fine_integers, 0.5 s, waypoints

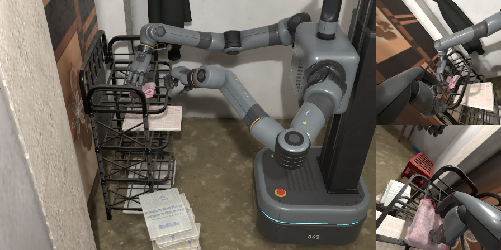R 733 -115 623, 15 0 -99, 28 96 4, 40, tips 17 19 123, 26 75 125, 6 75 124, -15 76 121. L 564 77 729, 31 -30 -90, -63 65 -43, 24, tips 17 -27 123, 25 -67 125, 6 -67 125, -14 -67 121. Camera 468 1401 1544, 4 -80 -59, -100 -4 -1
73287,-11508,62266,4256,29666,325,3984,1718,1853,12330,2606,7466,12452,560,7507,12437,-1515,7567,12139,56449,7688,72945,-10909,26920,-6040,2363,1705,-2704,12338,2536,-6744,12518,560,-6690,12460,-1437,-6708,12145

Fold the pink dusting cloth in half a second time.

72513,-11058,62214,4258,29676,311,4015,1727,1893,12334,2636,7473,12453,560,7459,12440,-1542,7508,12135,56457,7680,72939,-11042,26854,-6004,2403,1709,-2672,12344,2538,-6738,12520,560,-6752,12419,-1410,-6716,12141
